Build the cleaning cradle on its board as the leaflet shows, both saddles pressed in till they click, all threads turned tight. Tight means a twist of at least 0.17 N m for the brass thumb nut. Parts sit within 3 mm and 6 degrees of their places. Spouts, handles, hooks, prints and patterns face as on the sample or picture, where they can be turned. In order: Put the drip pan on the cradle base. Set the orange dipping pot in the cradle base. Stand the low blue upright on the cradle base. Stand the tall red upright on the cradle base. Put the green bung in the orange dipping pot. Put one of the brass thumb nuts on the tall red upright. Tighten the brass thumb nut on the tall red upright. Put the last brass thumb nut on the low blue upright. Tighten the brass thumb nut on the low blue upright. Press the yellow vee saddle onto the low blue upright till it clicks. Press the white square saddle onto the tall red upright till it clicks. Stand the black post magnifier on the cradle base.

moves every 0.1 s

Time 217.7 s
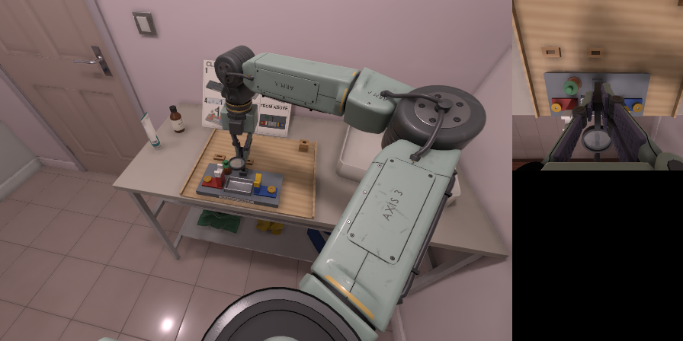C547 R489608373501600500598499480011e558545316

R500504500
R500500500
hold
hold
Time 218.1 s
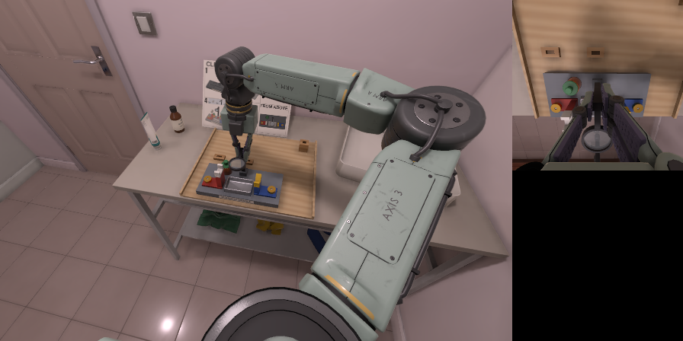C547 R489609373501600500598499480011e558545316

hold
hold
hold
R500500500500500500512
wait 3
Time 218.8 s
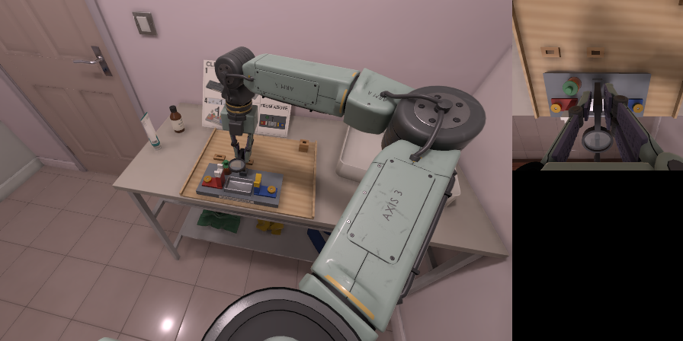C547 R489609373501600500598499480023e558545316

hold
R500494500
R500487500
R500481500
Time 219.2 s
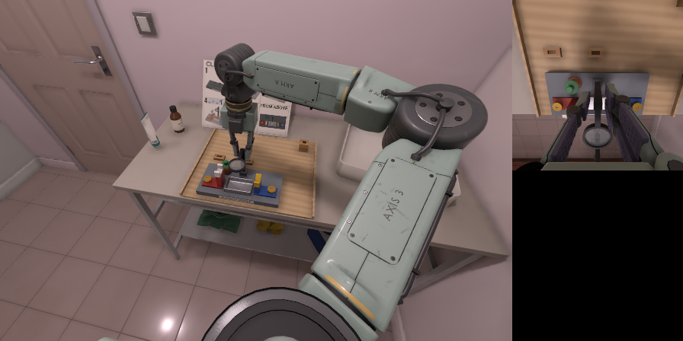C547 R489606373501600500598499480023e558544316

R500479500
R500479496503500500500e503495495
R501481492508500499500e510501492
R502482488513500497500e515503488
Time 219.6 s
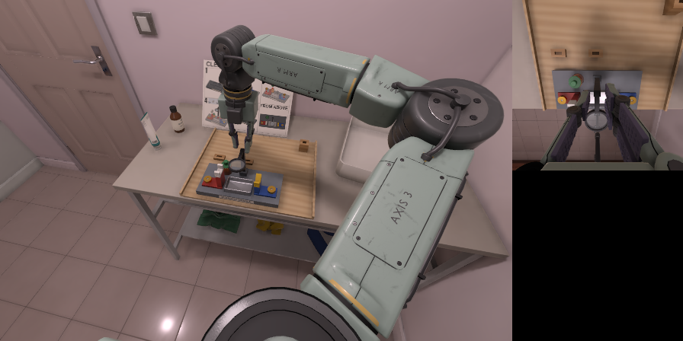C547 R489597372501600506598500480023e560542313

R502484486516500497540e517504486
R502485485517500497540e516498483
R502484484518500497540e514491480
R502484488515500497539e510495486
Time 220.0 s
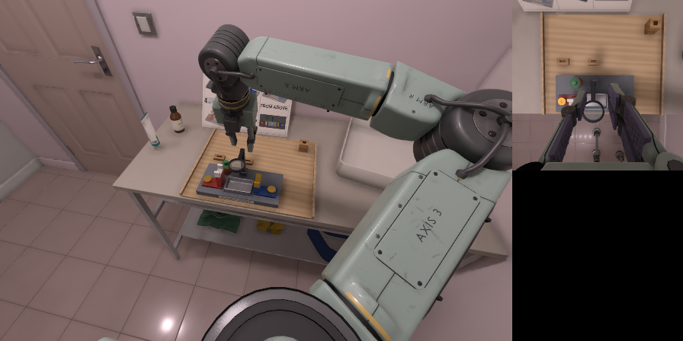C547 R490590365506595531598500480039e567541306

R502486492511500497500e507505495
R501492496506500498500e503507500
R500497499
R500499500500500500500
